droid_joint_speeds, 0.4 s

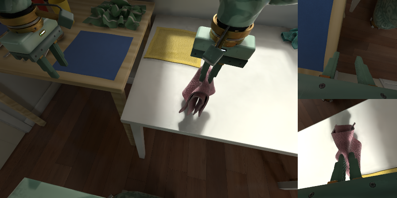R joints 134 24 -112 106 -95 89 -123, 497 -85 155, 0 -2 -100, 16 99 -2, 9. L joints 139 69 -115 124 137 -108 -3, 444 314 161, -1 0 -100, -100 0 1, 36. Torso joints 172. Base. Head 12 57. Camera 214 14 448, 53 11 -84, 20 -98 0

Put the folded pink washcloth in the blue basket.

[0.14, 0.27, 0.02, -0.07, 0.06, 0.11, 0.19, 0.96, 0.00, 0.00, 0.00, 0.00, 0.00, 0.00, 0.00, 0.67, 0.000, 0.000, 0.000, 0.000, 0.00, 0.00]
